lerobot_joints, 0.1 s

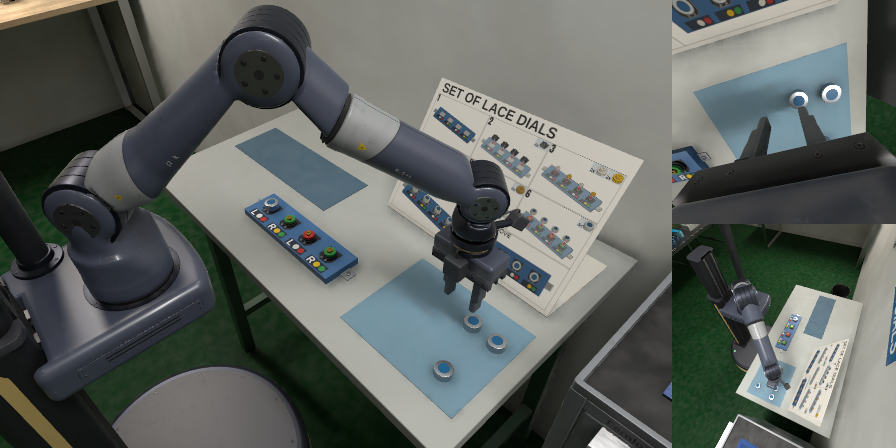R joints 44 60 61 1 59 -45, 474 -395 66, 1 1 -100, 1 -100 -1, 42. Torso joints 525. Base. Camera -6 -703 710, 45 61 -65, 77 -63 -6
{"j1.pos": 43.9, "j2.pos": 59.9, "j3.pos": 61.2, "j4.pos": 1.0, "j5.pos": 59.1, "j6.pos": -45.2, "grip.pos": 38, "t1.pos": 525.4, "forward.pos": 0.0, "left.pos": 0.0, "turn_left.pos": 0.0}

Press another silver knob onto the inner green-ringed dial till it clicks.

{"j1.pos": 45.2, "j2.pos": 63.8, "j3.pos": 55.8, "j4.pos": 0.8, "j5.pos": 60.4, "j6.pos": -46.4, "grip.pos": 38, "t1.pos": 525.5, "forward.pos": 0.2, "left.pos": 0.2, "turn_left.pos": 0.0}
